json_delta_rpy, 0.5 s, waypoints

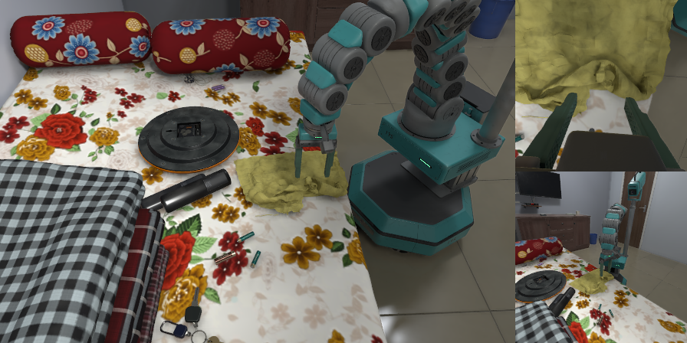R 581 98 80, 0 0 -100, -88 47 0, 60. Camera 1035 641 771, -34 -62 -70, -87 49 -1

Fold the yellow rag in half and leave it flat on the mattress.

{"arm": {"position": {"x": 60.2, "y": 23.2, "z": -26.2}, "rotation": {"roll": 0.0, "pitch": -0.3, "yaw": -0.1}, "grip": 0.33}}
